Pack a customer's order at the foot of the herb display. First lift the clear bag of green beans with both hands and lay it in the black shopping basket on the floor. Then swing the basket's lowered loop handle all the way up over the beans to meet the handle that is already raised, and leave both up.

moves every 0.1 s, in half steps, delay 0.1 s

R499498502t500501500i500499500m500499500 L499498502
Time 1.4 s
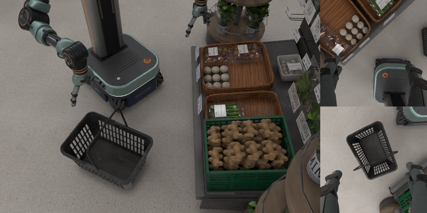C553 R425736443500600500574500567126t500425646i512574647m488574647e370683500 L553736557500600500426500433126t500575645i512426647m488426647e502703613

R503498499501510498500t500509500i500491500m500491500
R504498495499524496500t500512500i500488500m500488500
R507498492499534496500t500511500i500489500m500489500
R507498492500538494500t500508499i500490499m500490499
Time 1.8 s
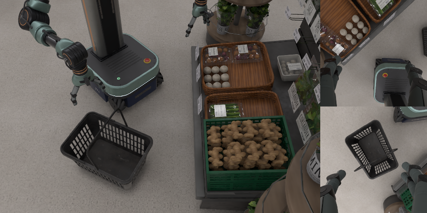C553 R426736443502600500581498559111t500435646i512563647m488563647e371682500 L553736557500600500426500433126t500575645i512426647m488426647e502703613

R509500493500536494500t500507500i500489500m500489500
R507500492500536494500t500506500i500489500m500489500
R507500492500538494500t500506500i500488500m500488500
R507498492500538494500t500507500i500489500m500489500
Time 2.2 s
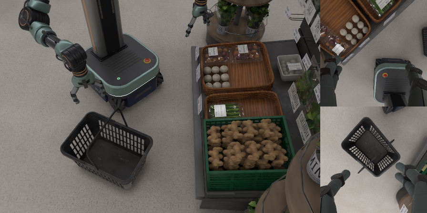C553 R428736440506600500595494532088t500444646i512549647m488549647e371682500 L553736557500600500426500433126t500575645i512426647m488426647e502703613

R507498492500536494500t500508500i500489500m500489500
R507498492500536494500t500508500i500488500m500488500
R506500494501538496500t500509500i500488500m500488500
R508500495501538496500t500509500i500495500m500495500
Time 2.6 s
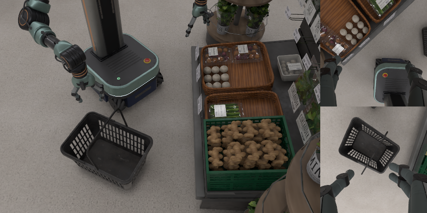C553 R429737438510599498599490506065t500453646i512536647m488536647e371682499 L553736557500600500426500433126t500575645i512426647m488426647e502703613

R509500493500536494500t500509500i500495500m500495500
R507498492500536494500t500511500i500497500m500497500
R505498491500536494500t500501500i500498500m500498500
R507498492500538494500t500507499i500492499m500492499
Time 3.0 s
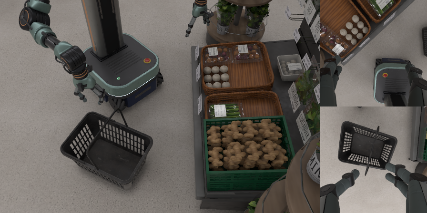C553 R431737436513599496597486480050t500464646i512531647m488531647e372682499 L553736557500600500426500433126t500575645i512426647m488426647e502703613

R507500492500536494500i500499500m500499500
R509500493500536494500t500507499i500496499m500496499
R506498496499528496500t500502500i500502500m500502500
R503498499
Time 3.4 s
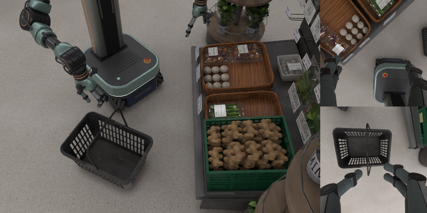C553 R433737434516598492588483457041t500469645i512528646m488528646e372683499 L553736557500600500426500433126t500575645i512426647m488426647e502703613

hold
hold
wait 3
R499494504
hold
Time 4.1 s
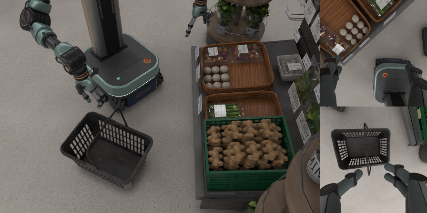C553 R433737434516598492588482456044t500469645i512529646m488529646e372682499 L553736557500600500426500433126t500575645i512426647m488426647e502703613

hold
hold
R501500503 L500500500
R501506503e504510499 L500506500e500506500
R499516502e503520499 L499518502e502518501
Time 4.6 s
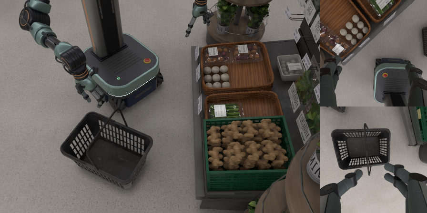C553 R433737435516598492588482456044t500469645i512529646m488529646e372682499 L553736557500600500426500433126t500575645i512426647m488426647e502703613

R499528502e503532499 L501530503e502532501
R499538502e503542499 L501540503e502540501
R499550502e506548502 L499550502e499544502
R499550502e506550502 L499552502e497544501
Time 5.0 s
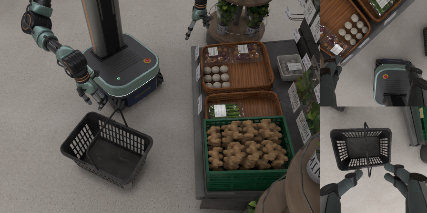C553 R433744435516598492588482456044t500469645i512529646m488529646e372691500 L553743557500600500426500433126t500575645i512426647m488426647e502711613

R499544502e504546501 L500546500e500544500
R499542502e504546499 L500544500e500544500
R499540502e503546499 L499542502e500544500
R501540503e503546499 L499540502e500544500
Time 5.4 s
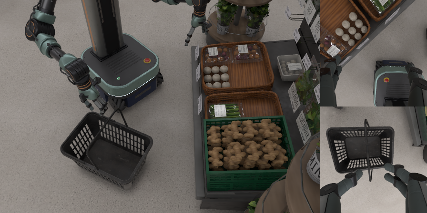C553 R433755435516598492588482456044t500469645i512529646m488529646e372700500 L553753557500600500426500433126t500575645i512426647m488426647e502720613

R499540502e503546499 L499540502e503544499
R500542500e504546499 L500542500e503544499
R500540500e503544499 L500542500e500544500
R501542503e504544501 L502542501e500542500
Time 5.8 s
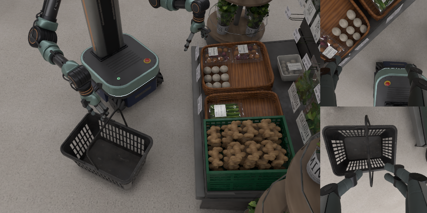C553 R433762435516598492588482456044t500469645i512529646m488529646e372707500 L553761557500600500426500433126t500575645i512426647m488426647e502727613

R499540502e502544501 L501542503e502542501
R499538502e503544499 L499540502e502542501
R499538502e503544499 L499540502e500544500
R499540502e503544499 L499540502e500544500
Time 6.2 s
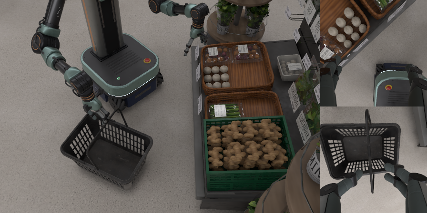C553 R433771435516598492588482456044t500469645i512529646m488529646e372716500 L553770557500600500426500433126t500575645i512426647m488426647e502735613

R499534502e501542498 L499536502e503542499
R500524500e499536496 L499526502e503540497
R500512500e499522496 L500514500e503524497
hold
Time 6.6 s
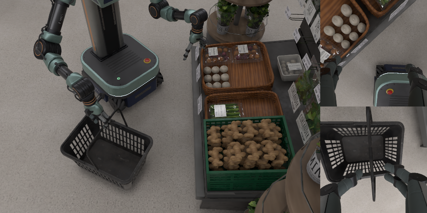C553 R433779435516598492588482456044t500469645i512529646m488529646e372725499 L553778557500600500426500433126t500575645i512426647m488426647e502746613

hold
L499500502
hold
Ri500499500m500499500
R501514503t500501500
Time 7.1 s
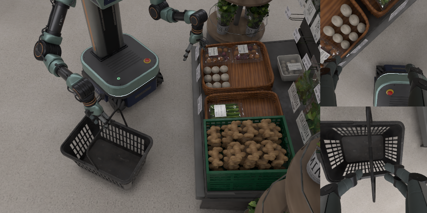C553 R433779435516598492588482456044t500469645i512529646m488529646e372725499 L553778557500600500426500433126t500575645i512426647m488426647e502745613

R504538501t500507499i500495499m500495499
R504550501t500504500i500496500m500496500
R504546501t500504500i500496500m500496500
R502532501t500503501i500496501m500496501
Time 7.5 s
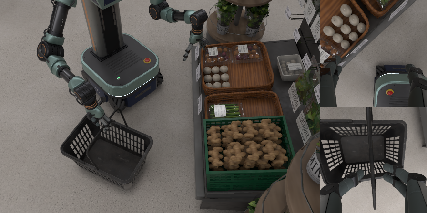C553 R433786435516598492588483456036t500473645i512526646m488526646e374728501 L553778557500600500426500433126t500575645i512426647m488426647e502745613

R500512500499500502500t500503500i500498500m500498500
Rt500513497i500491498m500491498
Rt500504499i500497499m500497499
Rt500508497i500493498m500493498
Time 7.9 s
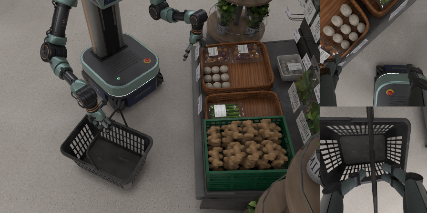C553 R434790435515599492588483456022t500481644i512520646m488520646e377730502 L553778557500600500426500433126t500575645i512426647m488426647e502745613

R499498502t500501502i500498501m500498501
hold
Rt500500502i500498501m500498501
Rt500503501i500497501m500497501
